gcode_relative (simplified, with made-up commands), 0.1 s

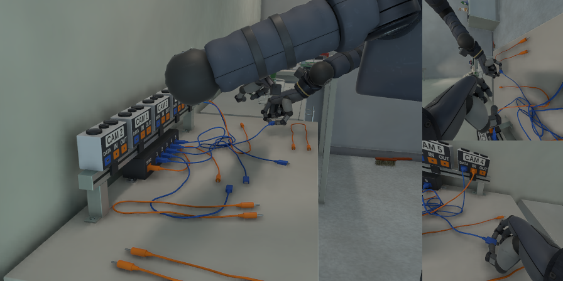R 445 -206 32, 9 33 -94, 99 -14 5, 3, tips 18 34 106, 18 60 108, 7 44 63, -10 41 57, -22 41 52. L 448 -24 148, 66 -18 -73, 26 96 0, 12, tips 18 -28 106, 17 -66 108, 6 -43 74, -10 -40 66, -21 -39 59. Base. Camera -99 980 397, 52 -79 -31, -83 -55 1

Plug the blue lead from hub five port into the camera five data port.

T1 G91 G1 X2.4 Y12.1 Z10.0 A0.0 B-0.1 C6.1 S0.0
T1 M100 (middle) 0.0 -0.7 1.1
T1 M100 (little) -0.3 0.1 1.4
T2 G91 G1 X0.0 Y-0.2 Z-2.5 A0.0 B0.0 C0.0 S12.2
